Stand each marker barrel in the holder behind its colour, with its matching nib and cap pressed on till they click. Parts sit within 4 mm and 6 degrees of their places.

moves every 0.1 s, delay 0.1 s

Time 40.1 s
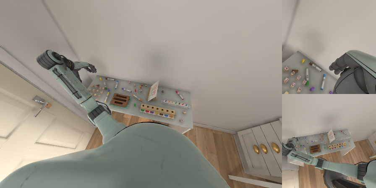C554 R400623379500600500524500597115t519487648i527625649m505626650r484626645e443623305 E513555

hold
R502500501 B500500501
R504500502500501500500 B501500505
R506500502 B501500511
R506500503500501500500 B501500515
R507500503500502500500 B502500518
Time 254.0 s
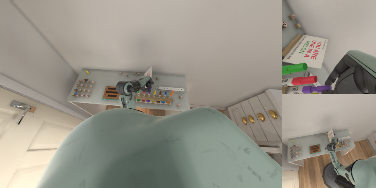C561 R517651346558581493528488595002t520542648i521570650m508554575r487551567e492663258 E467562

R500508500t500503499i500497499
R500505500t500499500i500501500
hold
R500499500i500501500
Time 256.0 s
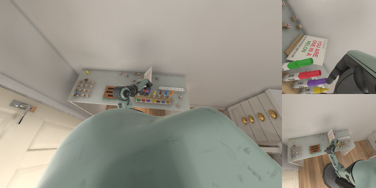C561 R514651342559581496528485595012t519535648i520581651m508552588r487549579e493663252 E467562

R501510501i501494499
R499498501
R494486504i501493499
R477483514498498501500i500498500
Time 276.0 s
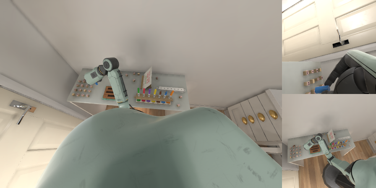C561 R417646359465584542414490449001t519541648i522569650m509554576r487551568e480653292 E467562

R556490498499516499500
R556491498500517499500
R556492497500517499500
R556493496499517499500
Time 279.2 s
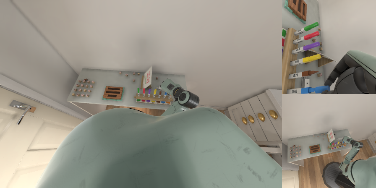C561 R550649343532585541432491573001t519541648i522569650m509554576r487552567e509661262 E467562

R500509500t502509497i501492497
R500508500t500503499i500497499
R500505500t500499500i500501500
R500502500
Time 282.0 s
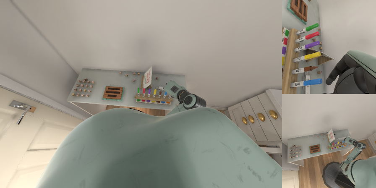C561 R554645338532585541432491573012t520535649i521578650m508552589r487549579e512660262 E467562

hold
hold
hold
hold
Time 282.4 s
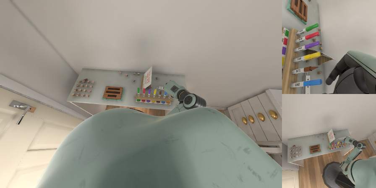C561 R554645338532585541432491573012t520535649i521578650m508552589r487549579e512660262 E467562

Rt500495501i499507501
Rt499481503i498521502
Rt500467502i499532501
Rt501464499i500533498
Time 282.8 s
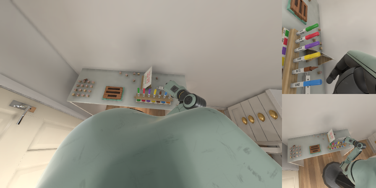C561 R554645338532585541432491573024t519528650i520588652m508553590r487549579e512660262 E467562

Rt501472496i501523496
Ri500513496
Ri500506498
hold
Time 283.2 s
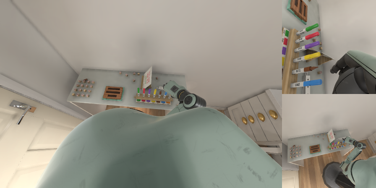C561 R554645338532585541432491573077t520490648i520619650m508553590r487549579e512660262 E467562

Rt500499500
hold
hold
R488498504498502503500t500503501i500496501
R475497509496503507500t500506501i500493501
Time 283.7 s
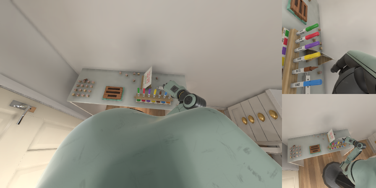C561 R554645338532585541432491573081t520487647i520622649m508553590r487549579e512660262 E467562

R461497514495504508500t500509501i500491500
R451498518495504508500t500510500i500495499
R446499518496503507500t500510500i500497498
R445499517496503507500t500510500i500496499
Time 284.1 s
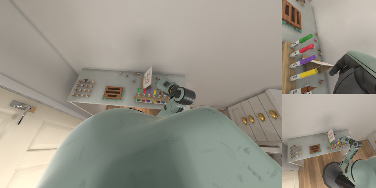C561 R538645343525591533437489577065t520497649i520610651m508553590r487549579e509660265 E467562

R446500517496503507500t500510500i500493500
R446500518497502507500t500510496i500490495
R446501518497502507500t500510489i500489489
R446502518497503506500t501510484i501491485
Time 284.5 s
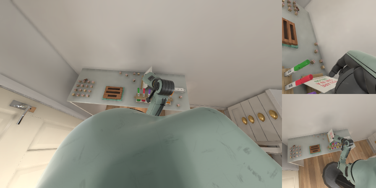C561 R514645351517595526442489581048t520510648i520601649m508553590r487549579e503661268 E467562

R446503519497503506500i502492486
R444503519497502507500t501506491i502492492
R443504519497502507500t501507495i502491497
R444505519498502506500t501510497i501491499
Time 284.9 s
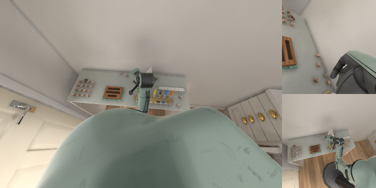C561 R489646359510598519447489584030t521521632i522588631m508553590r487549579e497660273 E467562

R444506519498502506500t501509499
R444507519497503506500t500506500i500495500
R444508519497503506500t500505500
R444509519497502507500t500500499
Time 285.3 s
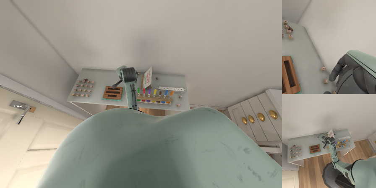C561 R464648367503599514451489587015t522532629i523579630m508553589r487549579e489659278 E467562

R444509519498502507500t500501500i500499500
R444510519498503506500t500502500
R445512519497503506500t500500499i500497499m500500499
R445513519497502506500t500499500i500499500m499500500
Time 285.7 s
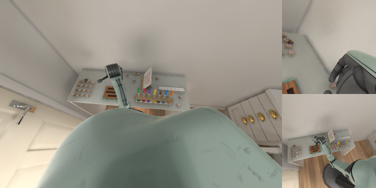C561 R439653375495599509456490589011t522535629i523577631m508553589r487549579e481656284 E467562

R445514519497502507500t500499500i500499500m500500501
R445515519497503507500t500503500i500498499m500500499r500500499
R446516519498503506500t500502500i500501500m500500501r500500501
R446517518498503506500i500501500r500500501
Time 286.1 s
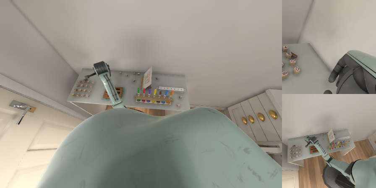C561 R415659383486599503460492591010t522535628i524576630m508552589r487549579e472652291 E467562

R447519518497503507500m500500501
R448521519497503507500
R449522519497503507500
R451524517497503508500
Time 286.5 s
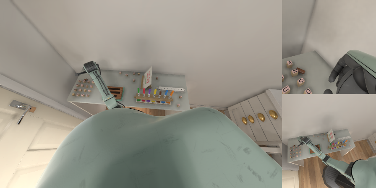C561 R391667390478598499465493593009t522536629i524577630m508552590r487549580e462645297 E467562

R456525516497504508500
R462525514497504507500
R467524512497503507500
R477524509498503506500
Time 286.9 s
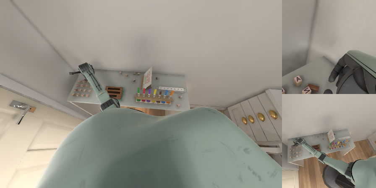C561 R371677397468595494470496595009t522536629i524577630m508552590r487549580e453637304 E467562

R488521507498503505500
R496513504
R500504502500501502500
hold
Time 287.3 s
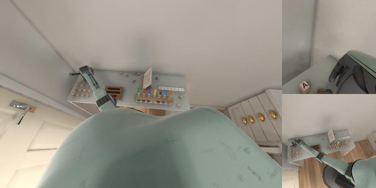C561 R363686399462592491473498596009t522536629i524577630m508552590r487549580e449632308 E467562

hold
hold
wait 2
R501500501
hold
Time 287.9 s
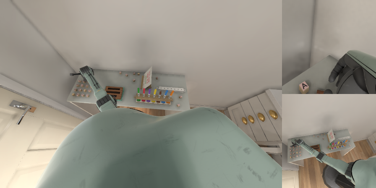C561 R363686399461592492474497596009t522536629i524577630m508552590r487549580e449632307 E467562

hold
hold
R500502500
R499504499501500500500
R499505499
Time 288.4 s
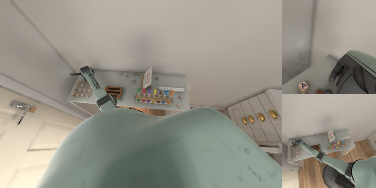C561 R363686400461592492474497596009t522536629i524577630m508552590r487549580e449632308 E467562

R500506499
R500505499
R500505499
R500506500
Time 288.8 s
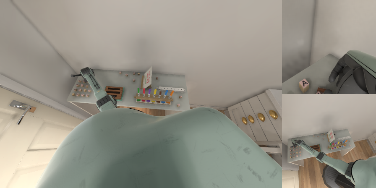C561 R363688399461592493474496596009t522536629i524577630m508552590r487549580e449632307 E467562

R500506500
R500508500500500499500
R500510500
R499501500500500500500t499499502
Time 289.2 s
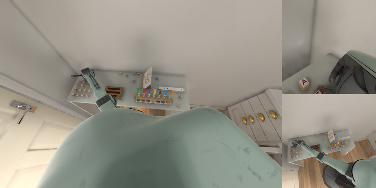C561 R363689400461592493474496596009t523537627i524577630m508552590r487549580e449632308 E467562

hold
hold
hold
hold
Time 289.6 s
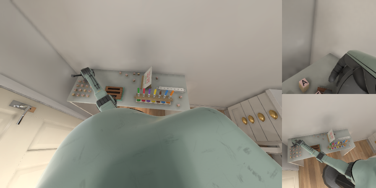C561 R363689400461592493474497596009t522536628i524577630m508552590r487549580e449632308 E467562

hold
R500502500500500499500t499499502
R500501500
R501502500
R501505499
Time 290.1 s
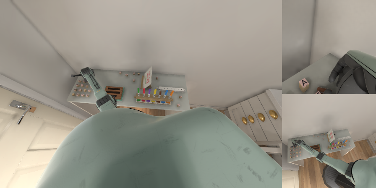C561 R363689400462592493474497596009t522536629i524577630m508552590r487549580e449632308 E467562

R501507499
R500509499
R500500500t499498501
hold
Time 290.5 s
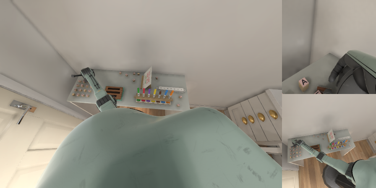C561 R363689400461592492474497596008t523537629i524577630m508552590r487549580e449632308 E467562

Rt499498500
Rt500500499
hold
R500500500
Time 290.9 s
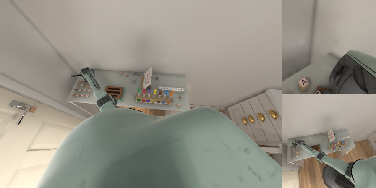C561 R363689400462592493474497596010t522536629i524577630m508552590r487549580e449632308 E467562

R501500500
R502500501
R503501501t501500500
R502503500
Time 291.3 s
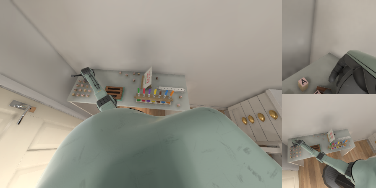C561 R364689400462592493474497596010t522536629i524577630m508552590r487549580e450633307 E467562

R501505500t500501500
R500507500
R500509499
R499509499t498501500
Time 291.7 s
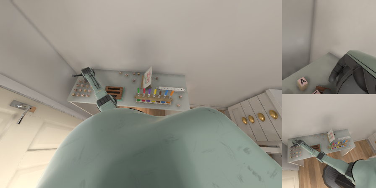C561 R364689400462592492474497596009t524536629i524577630m508552590r487549580e449632308 E467562

R500501501500500500500
R500500501t497499500
Rt497499500
Rt497499500
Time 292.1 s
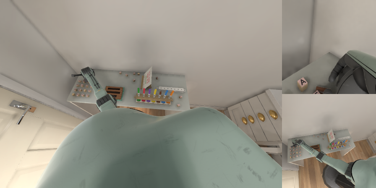C561 R364689400462592492474498597009t523537629i524577630m508552590r487549580e449632308 E467562

hold
R501501500
R501498500
R501493500
